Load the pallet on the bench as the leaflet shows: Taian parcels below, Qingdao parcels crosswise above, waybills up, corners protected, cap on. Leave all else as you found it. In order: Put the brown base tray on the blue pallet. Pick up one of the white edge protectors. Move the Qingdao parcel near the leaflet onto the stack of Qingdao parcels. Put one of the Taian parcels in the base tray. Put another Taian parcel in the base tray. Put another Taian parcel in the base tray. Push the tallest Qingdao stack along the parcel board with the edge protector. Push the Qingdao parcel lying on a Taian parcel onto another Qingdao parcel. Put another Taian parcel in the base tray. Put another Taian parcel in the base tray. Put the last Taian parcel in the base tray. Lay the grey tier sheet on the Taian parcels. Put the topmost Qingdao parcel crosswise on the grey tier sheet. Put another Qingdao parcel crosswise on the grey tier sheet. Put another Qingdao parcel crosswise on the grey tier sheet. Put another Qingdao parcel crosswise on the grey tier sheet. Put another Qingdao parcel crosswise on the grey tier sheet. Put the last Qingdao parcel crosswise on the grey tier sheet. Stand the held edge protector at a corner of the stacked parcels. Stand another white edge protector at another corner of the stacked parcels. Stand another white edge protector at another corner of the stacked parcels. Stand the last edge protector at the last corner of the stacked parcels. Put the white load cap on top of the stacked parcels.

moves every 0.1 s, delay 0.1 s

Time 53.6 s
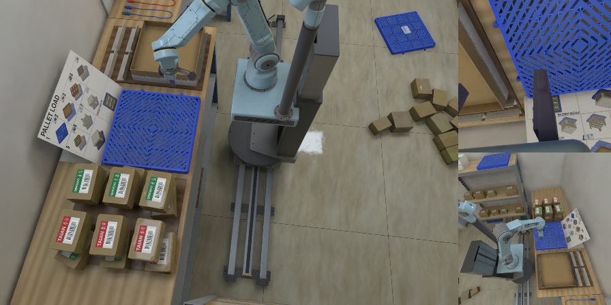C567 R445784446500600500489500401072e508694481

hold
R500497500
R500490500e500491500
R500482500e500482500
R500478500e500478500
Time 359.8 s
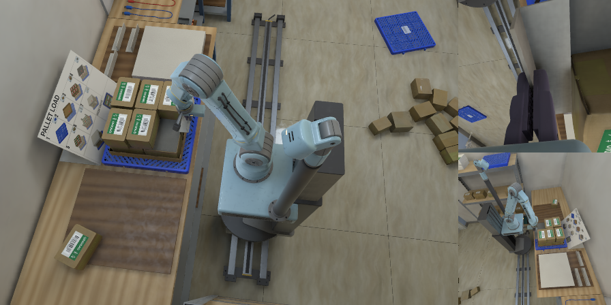C567 R460807418506600501401506512002e482686385

R505452498
R496444496500500501500
R477454486501501503500
R459472474501503504500
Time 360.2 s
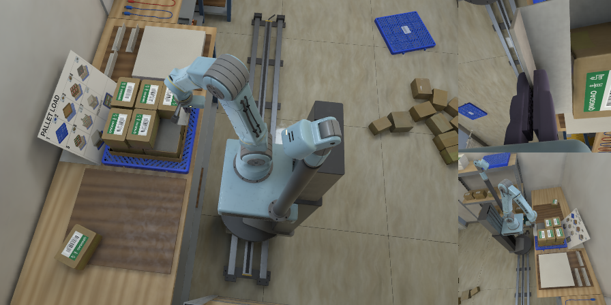C567 R460787417504600502401504513002e499679379

R446488466501504505500
R444496464502504506500
R444500464502504507500
R443501464502504507500
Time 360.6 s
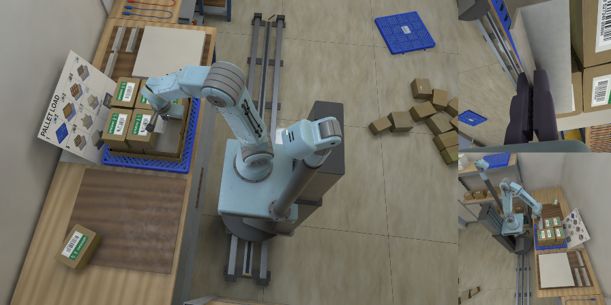C567 R437782402497600504402496518002e498679373

R442501463501504507500
R442500463501504507500
R442500463502505507500
R442501463502505507500
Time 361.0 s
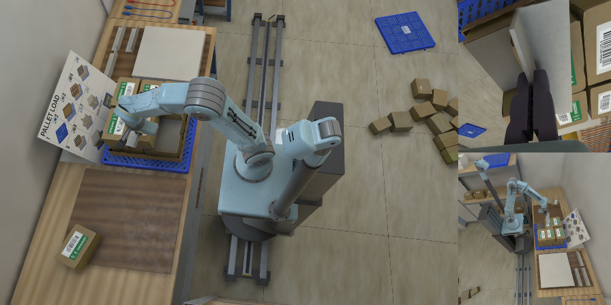C567 R413782387488599507404486525002e485684365

R443501463502504507500
R443500464502504507500
R443500464502504508500
R443500465502504508500
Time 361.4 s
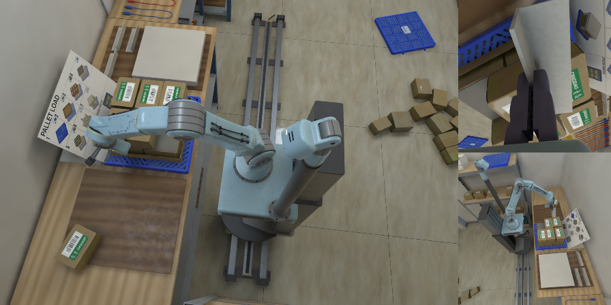C567 R388782371479597512408477530002e472693354

R442501464501504507500
R442501464501504507500
R446501467502504507500
R450501468502503506500
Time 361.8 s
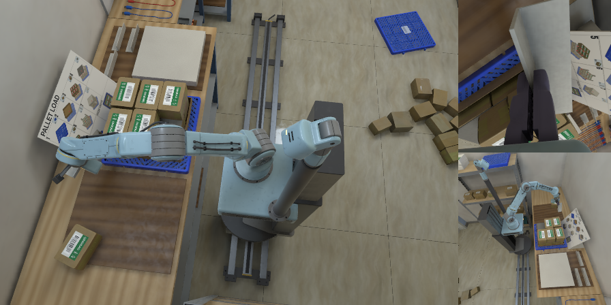C567 R361782354469594516413466536002e455711342

R458515473502503505500
R466535480501502504500
R479551489500501503500
R492558497
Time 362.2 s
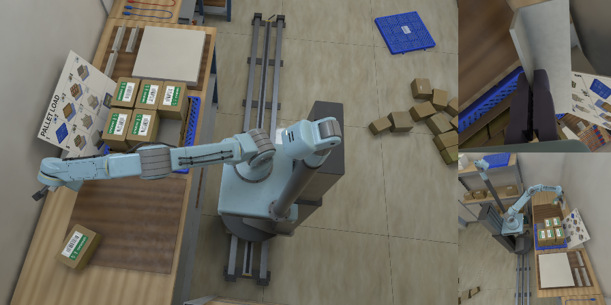C567 R346794344465592519417460539002e444729337

R499556501
R500550501
R500532501
R500513501
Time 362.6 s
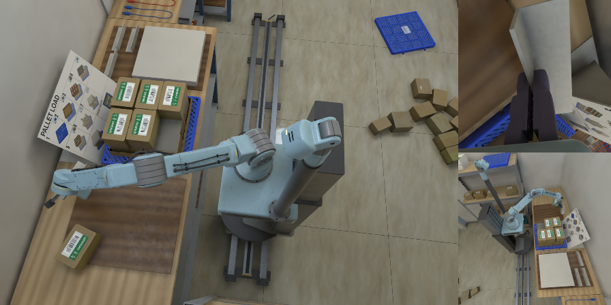C567 R346815344465592519417460539002e440738335

hold
hold
hold
B500504500
B500514500
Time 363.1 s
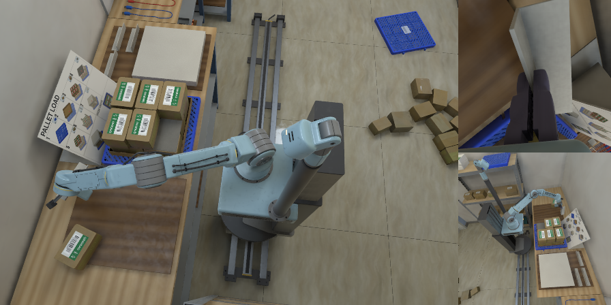C567 R346815344465592519417460539002e440738335

B500528500
B500540500
B500550500
B500556501
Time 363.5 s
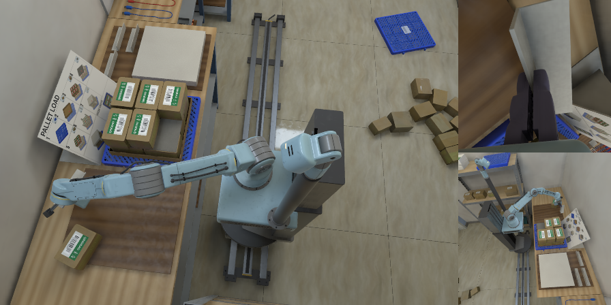C567 R345815334465592519417460539002e439738324

B500560501
B500559500
B499556500
B499550500
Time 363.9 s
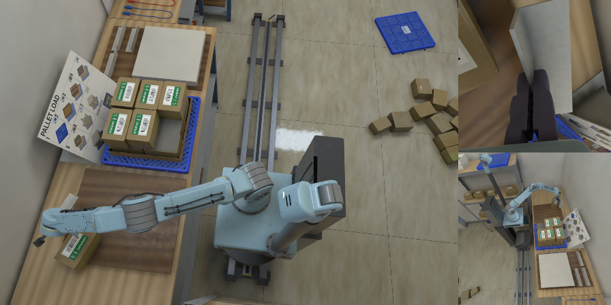C567 R342815308465592519417460539002e436738299

B501540500
R500500501 B501529500
B499517500
hold
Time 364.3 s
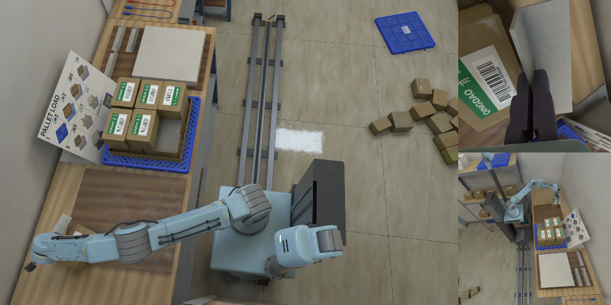C567 R340815290465592519417460539002e434738280

hold
hold
hold
hold
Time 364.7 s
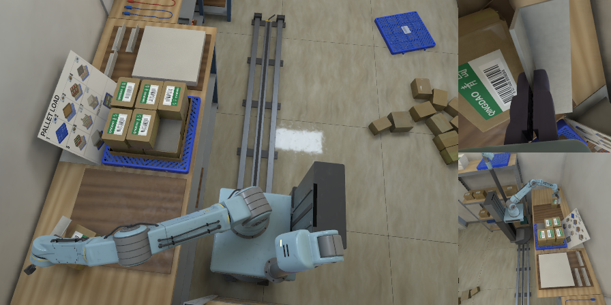C567 R340815289465592519417460539002e434738279

hold
hold
R500507501
R500515502
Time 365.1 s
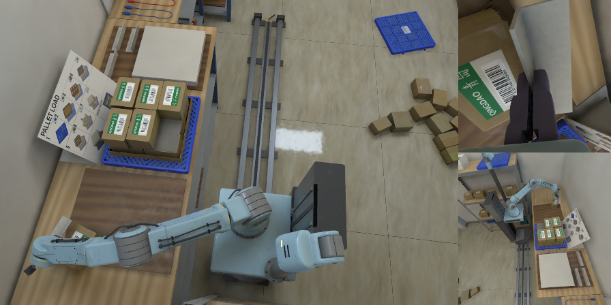C567 R340815288464592519417460539002e434738279

R500518503501501500500
R502516501501500500500
R509510495500494500500
R517503489500488500500
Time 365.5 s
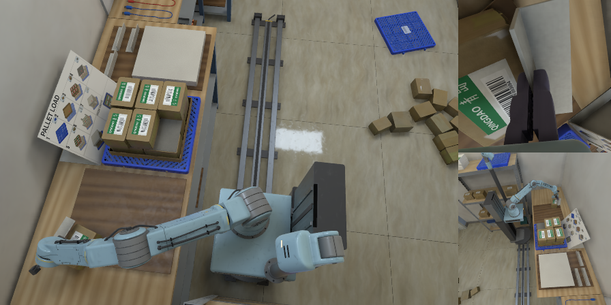C567 R341823288464591518416460536002e433740278

R523499487500484500500
R524500488500484500500
R525500490500485499500
R526500492500487499500
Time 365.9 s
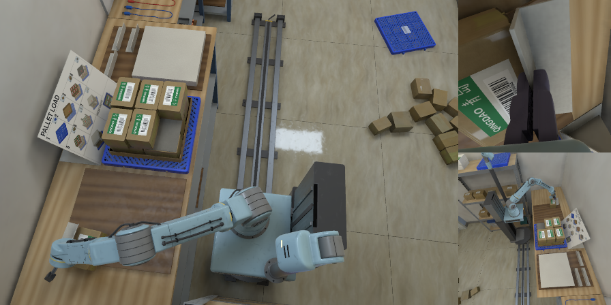C567 R350823283461591510410459517002e437731279

R527500495500492499500
R527500497500496500500
R525500499500500500500
R522500502500504500500
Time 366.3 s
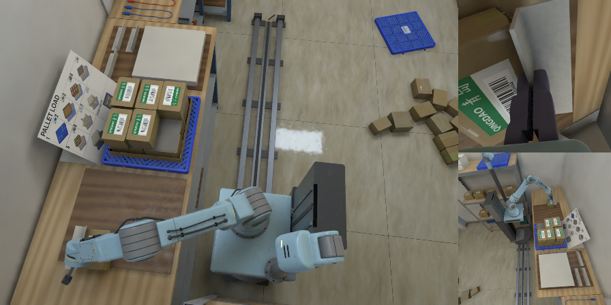C567 R362823281460591506409459507002e443722280

R514500502
hold
R500500500
hold
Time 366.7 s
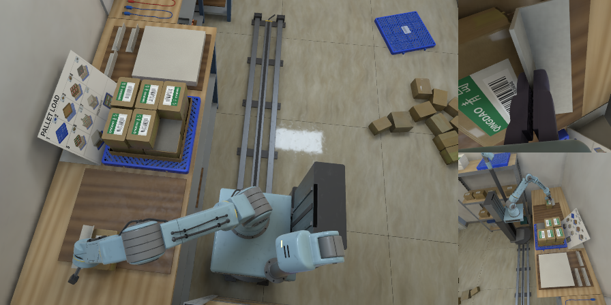C567 R367823282460591508409460510002e446719279

hold
R500485500500500498500
R503472500500500495500
R518478498498501486500
R531494496497500477500
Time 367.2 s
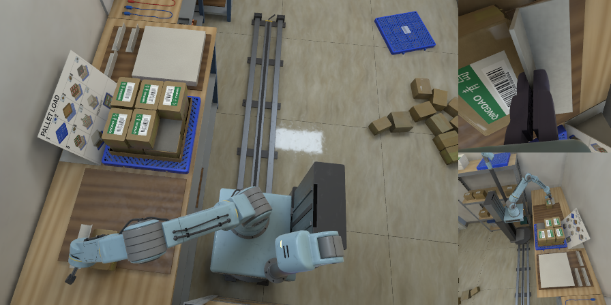C567 R369815282466594507407465511002e449714281

R534506496496500474500
R530511496495500477500
R518514498495500487500
R506515499496500495500
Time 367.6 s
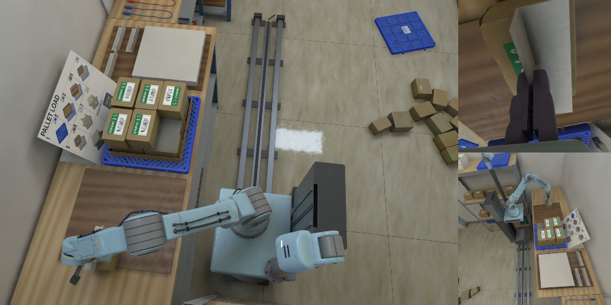C567 R381817280496600502401496512002e446715284

R501509500
R500504500
hold
hold
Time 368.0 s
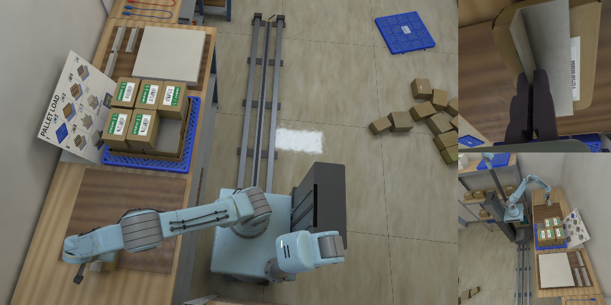C567 R383820280501600499401501512002e444717285

R499488499500500501500
R495476497501500503500
R480481488502500513500
R464496478503500523500
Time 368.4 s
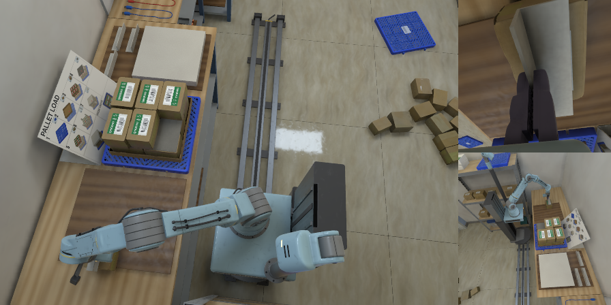C567 R381814279496600500401496512002e446714285

R459504474503500527500
R464503478503500525500
R479501487502500515500
hold
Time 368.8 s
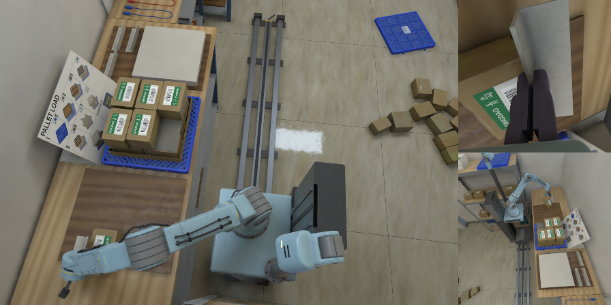C567 R365815269462593504408462511002e449718275

hold
R500500501500500501500
hold
hold
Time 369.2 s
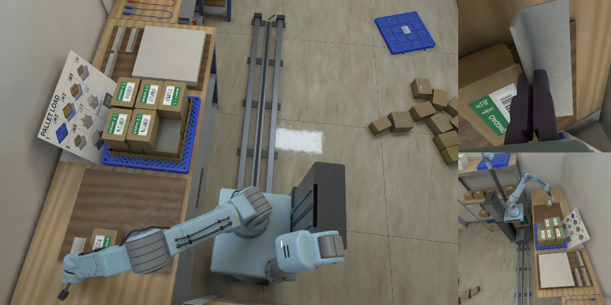C567 R364815269460591504409460511002e449718273

B500499500
B500492500
B500481500
B500468500
B500456500
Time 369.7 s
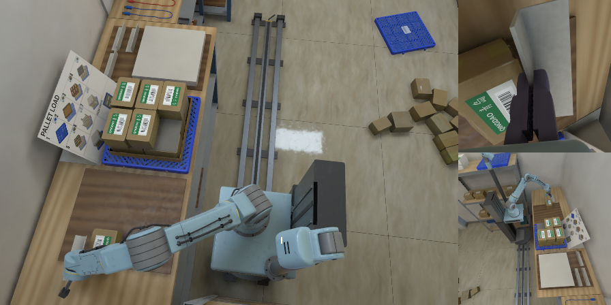C567 R365815272460591505409460511002e450718277

B501447500
B501443499
B499441499
B500442500
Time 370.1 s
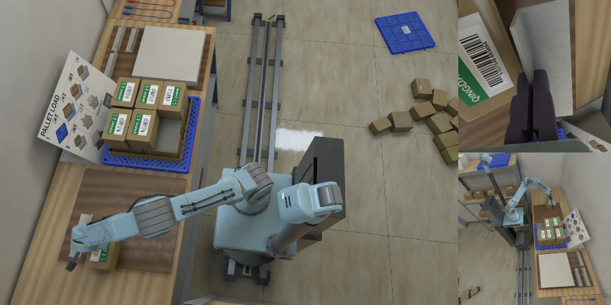C567 R367815298460592504409460511002e453718305

B501447500
B500455500
B500465500
B500478500
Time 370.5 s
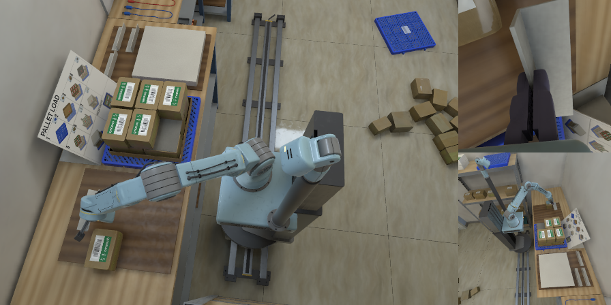C567 R370815318460591504409460511002e454718322

hold
hold
hold
hold
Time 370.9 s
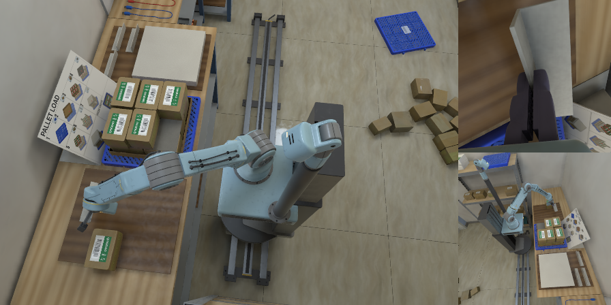C567 R370815323460591504409460511002e455718327

hold
hold
R498500483
R496500465
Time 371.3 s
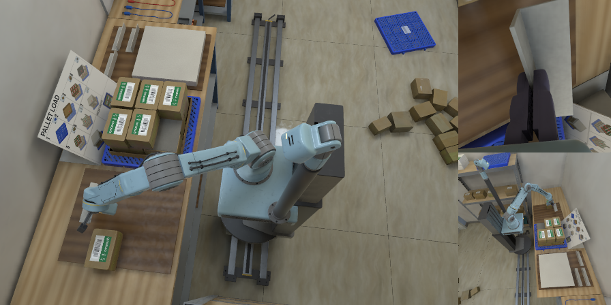C567 R370815323460591504409460511002e455718327

R495500451
R494500447
R494500446
R494501446
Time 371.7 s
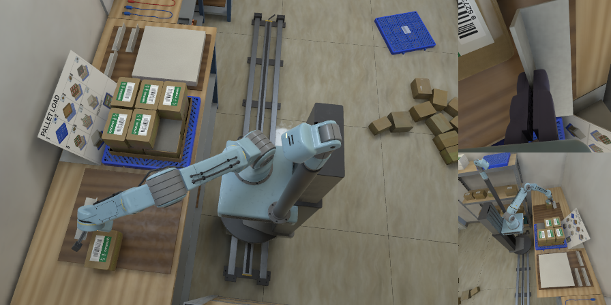C567 R368815304460592505409460511002e457726316

R495500452
R495500461
R497500479
R499500493
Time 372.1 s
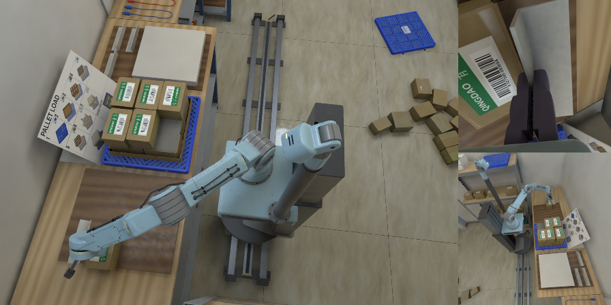C567 R366815284460591505409460511002e458737306

R500499500
hold
hold
R500500500
hold
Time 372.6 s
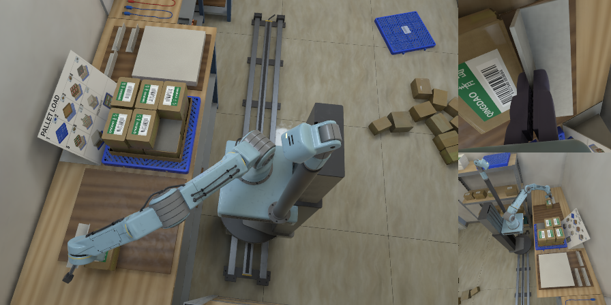C567 R366815282460591505409460511002e458738306

R499500499
hold
R500500500
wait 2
R500507500
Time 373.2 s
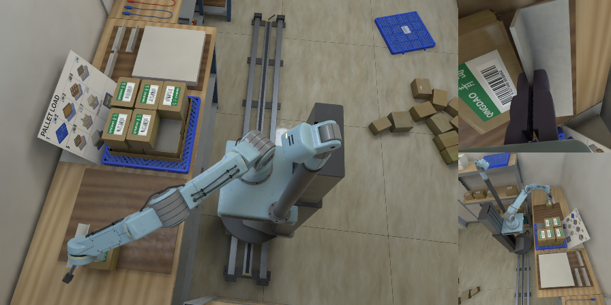C567 R365815282460591505409460511002e457739306

R501515500
R501518500
R503516500500499500500
R513509498500497500500
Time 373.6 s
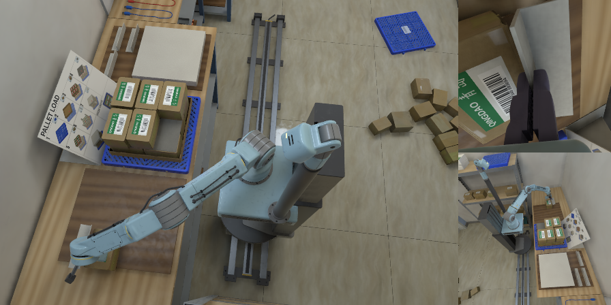C567 R366820282460591505409460511002e457741305

R524503497500495500500
R530499496500494500500
R531500496500494500500
R530500497500495499500
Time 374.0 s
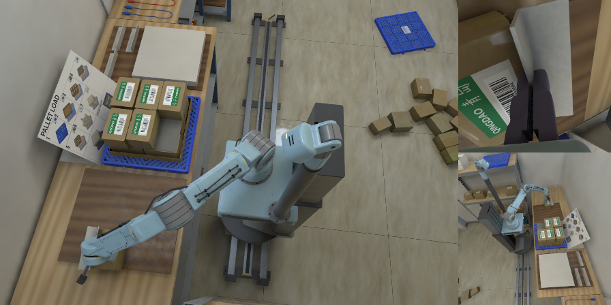C567 R376823281459591501409459504002e464733303

R531500497500495499500
R531500499500496500500
R531500499
R530500500500498499500
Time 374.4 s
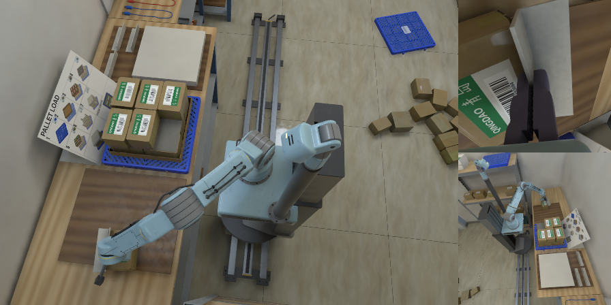C567 R388823280459591498409459498002e470726302

R530500501
R531500502
R531500502
R530500502500502500500
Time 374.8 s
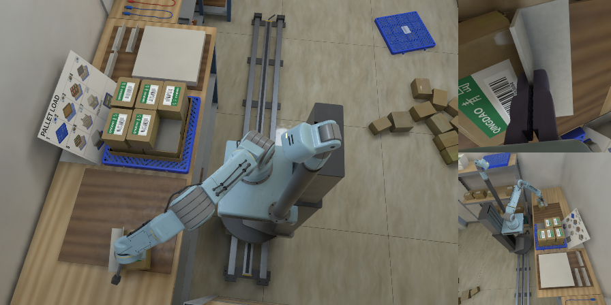C567 R401823280460592498408460496002e478719302

R531500502500503500500
R531500502501503500500
R530500502501504500500
R531500502500506500500
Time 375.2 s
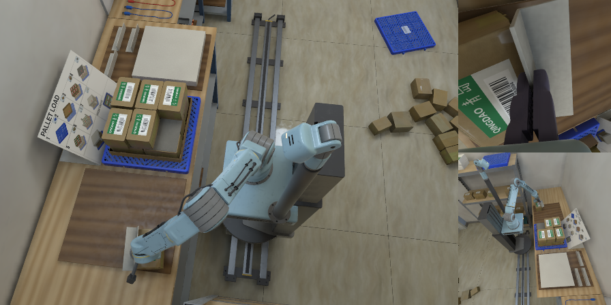C567 R415822281460592499408460499002e487715299

R531501502500507500500
R528501502500506500500
R525500501500506500500
R516500500500504500500
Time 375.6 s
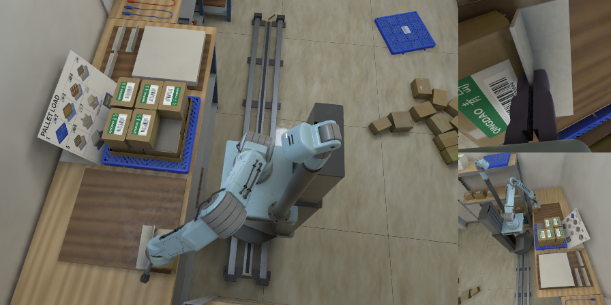C567 R428823282460591503409459507002e499713295

R507498499e506497500
R504487497500500499500e506491506
R510477493500500498500e513486509
R529485484500500495500e521489504
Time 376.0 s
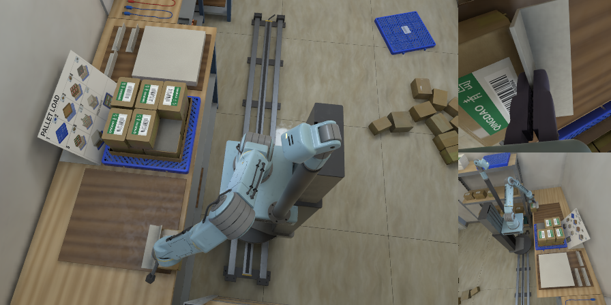C567 R433820282460592504409460511002e504711295

R546498474499500492500
R555505469499500491500
R554505470499500491500
R548504474499500492500
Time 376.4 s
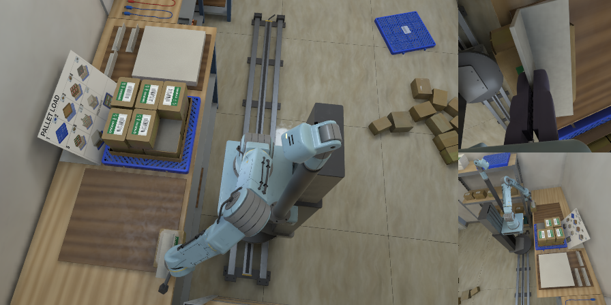C567 R450817272469595503405469511002e514708296

R539504479499500494500
R522502488500500496500
R507501496
hold
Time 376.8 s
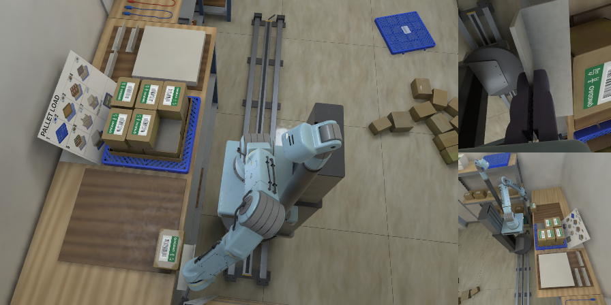C567 R467819263478598503403478511002e522708294

hold
R498513500499500489500e473504500
R496527500497500480500e452512497
R495539500497500484500
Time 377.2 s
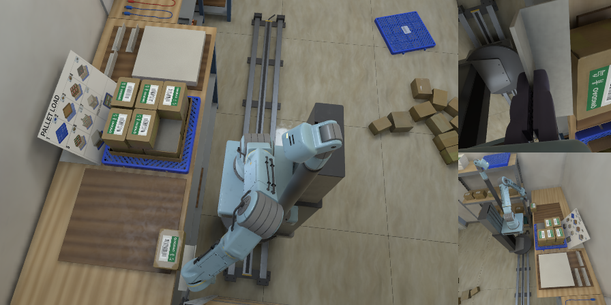C567 R467821263485599502402484511002e518709294

R500544500499500492500
R501538500
R498526501
R500514501
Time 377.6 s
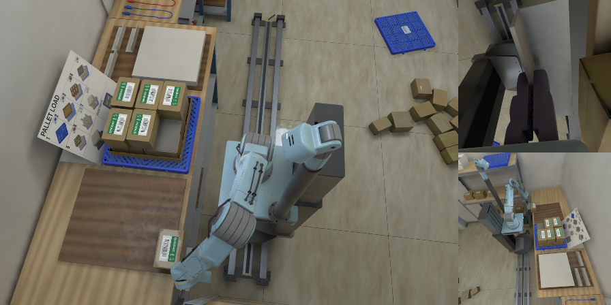C567 R466839263500600501401500512002e502721288

R499505500
R492501501
R485500502
R482500502
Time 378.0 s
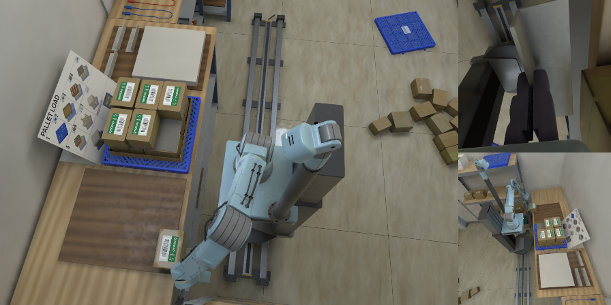C567 R464841263500600500401500512002e501722288

R483499502
R483500502
R484500502
R490500501
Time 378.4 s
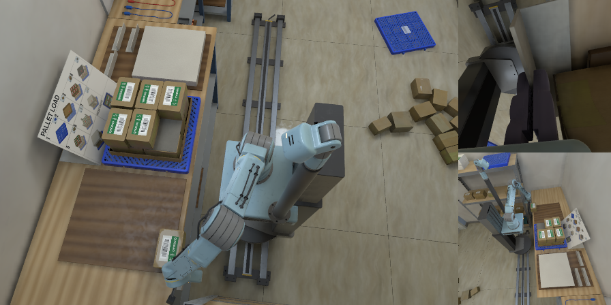C567 R457841264500600500401500512002e496723289

R495499500
R499495500500500504500
R501490500500500506500
R502486500501500505500
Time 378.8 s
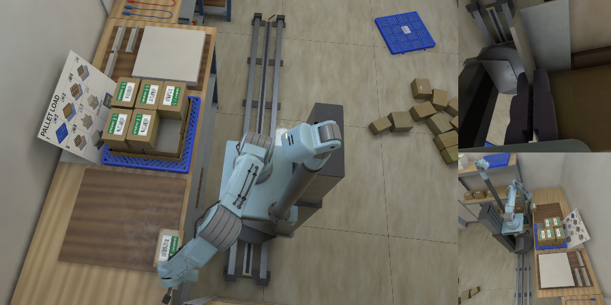C567 R454840264497600500401497512002e498722289

R500487500501500504500
R500491500
hold
R500500501501500500500
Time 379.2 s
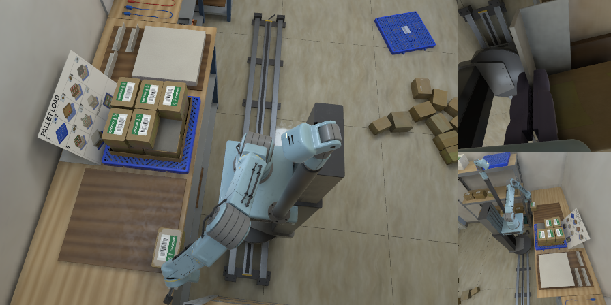C567 R454836264492600500401492512002e501720289

hold
hold
R499493510
R498487522
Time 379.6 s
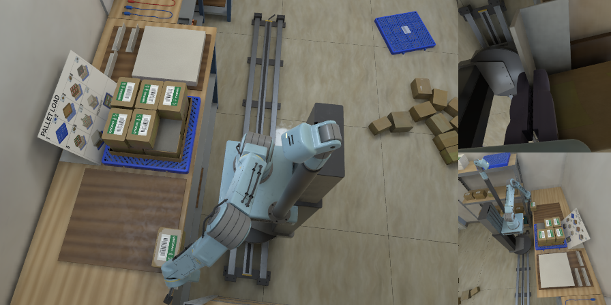C567 R454836264493600501401493512002e501720289

R498481533
R498479537
R498476543
R497473549
